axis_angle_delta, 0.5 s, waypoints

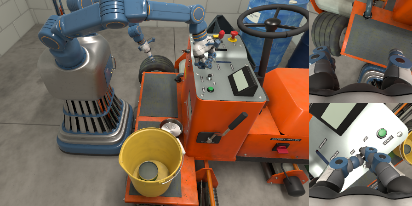R 702 -217 552, 41 -19 -89, -72 -67 -19, 0, tips 0 -4 110, 15 11 120, -15 22 117. L 404 311 256, 44 16 -88, 34 -94 0, 115, tips 0 72 116, 15 -71 117, -15 -70 117. Camera 496 -996 1073, -3 70 -71, 100 5 0

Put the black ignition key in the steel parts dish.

right position: -8.6 0.7 -2.9; rotation: -0.01 0.98 0.18 0.6; thumb: 0.0 0.4 -0.3; index: -0.5 -0.7 -0.4; middle: 0.0 0.0 0.0
left position: 0.0 0.0 0.0; thumb: 0.0 0.0 0.0; index: 0.0 0.0 0.0; middle: 0.0 0.0 0.0
